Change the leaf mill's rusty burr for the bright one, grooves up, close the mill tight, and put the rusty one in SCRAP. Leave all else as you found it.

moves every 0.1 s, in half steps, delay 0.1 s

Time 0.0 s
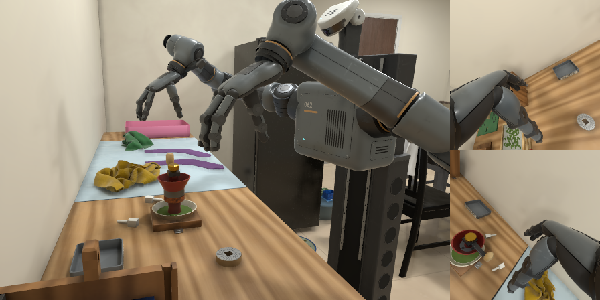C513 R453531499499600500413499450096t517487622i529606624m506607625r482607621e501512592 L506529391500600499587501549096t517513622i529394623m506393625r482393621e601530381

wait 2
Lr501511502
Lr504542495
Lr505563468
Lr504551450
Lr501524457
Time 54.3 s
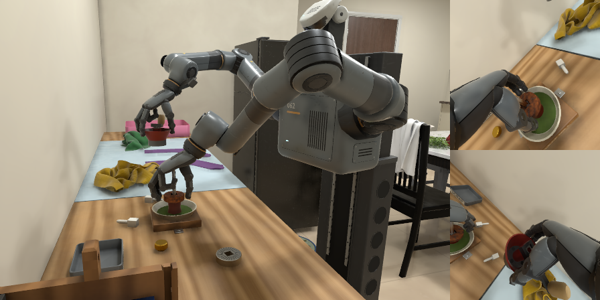C513 R446546512500600500411500455080t517497624i528596625m506592625r486543556e516488597 L466584467500600500600500508066t516495623i527412624m506413624r487460566e540496404

Lt500489500i499510500m500509500
Lt500486500i499513500m500512500
Lt500496500i500502500m500501500
Lt501487499i500504500m500502499r500500498
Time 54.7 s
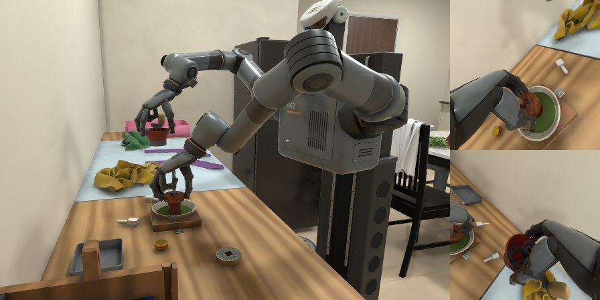C513 R446545512500600500411500455080t517497624i528596625m506592625r486543556e516488597 L466584467500600500600500508053t516489623i527420625m506420625r487460566e540496404

Lt502474496i499510499m500508497r500500497
Lt503467493i499514498m500513496r500500497
Li499514498m500512497r500500497
Lt504466492i499518497m500515497r500500497
Lr500500497
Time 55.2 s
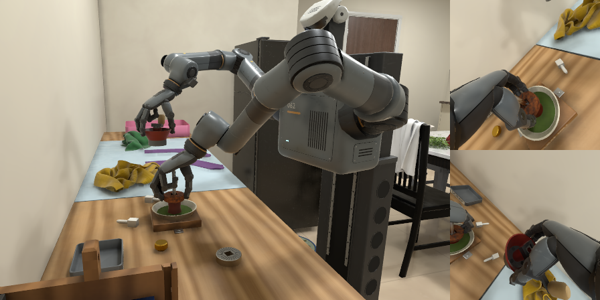C513 R446545512500600500411500455080t517497624i528596625m506592625r486543556e516488597 L466584467500600500600500508050t516487623i527420624m506420624r487460563e540496404

Lr500500497
L498496498
L500484500r500499498
L502468500
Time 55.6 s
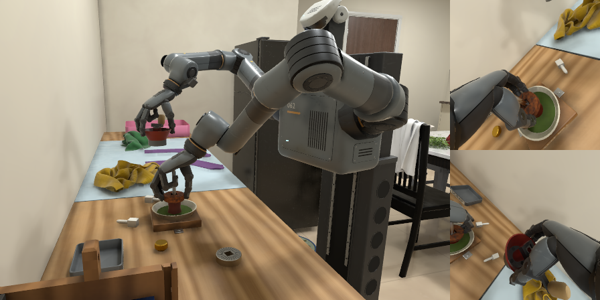C513 R446545512500600500411500455080t517497624i528596625m506592625r486543556e516488597 L466584467501600500600499508050t516487623i527420624m506421624r487460559e540496404

Rt501534500i499479501 L502446500
L502428500r500499498e522456502
L502408502e528446504
L500398498e532446503
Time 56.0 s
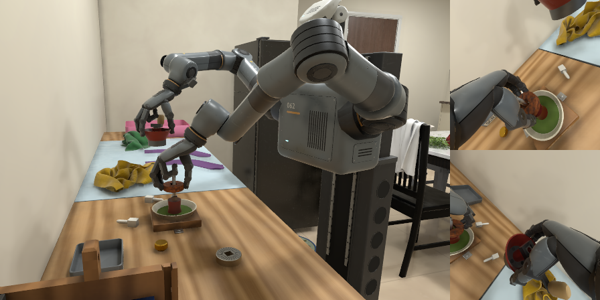C513 R446546512500600500411500455080t516497624i528595625m506592625r486543556e516488597 L466575467500600500600500508050t516487623i527420624m506420624r487459558e543490403

L492406480e534456497
L483428458e532472489
Rt504533500i499480501 L467464433e522496480
L455498415500502500500e512516474
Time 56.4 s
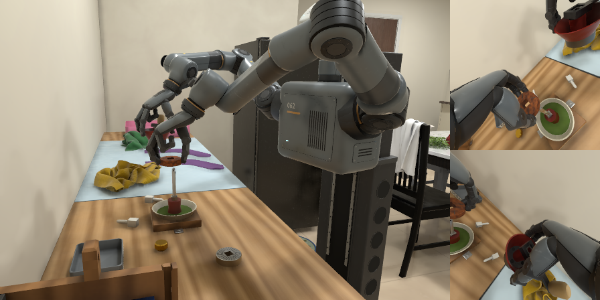C513 R446546512500600500411500455080t515497624i528595625m506592625r486543556e516488598 L464556463500600500600500508050t516487623i527420624m506420624r487458556e551481402

L454524407500516500500e509530468
L456532409500530500500e509536466
L457538411500536502500e502542470
L459542413500538502500e496546476
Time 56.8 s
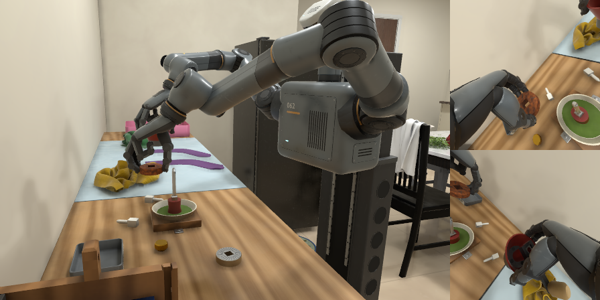C513 R446546512500600500411500455080t516497624i528595625m506592625r486543556e516488598 L455559444501600500600499496050t516487623i527420624m506420624r487458556e553486396

L459544413498540502500
L457542415498540502500
L457542415498540500500
L459544415500540500500
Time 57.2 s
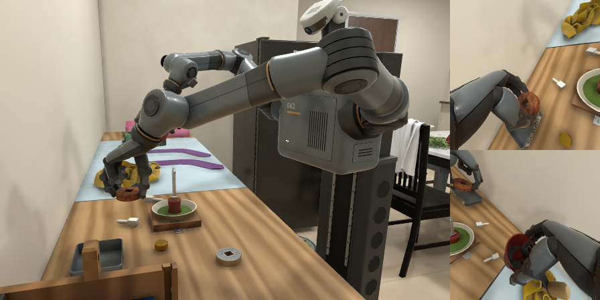C513 R446546512500600500411500455080t516497624i528595625m506592625r486543556e516488597 L445569426500600500595500468050t516487623i527420624m506420624r487458556e551498391

L465544423500536502500
L473542438500530502500
L485540462498518502500
L494536482
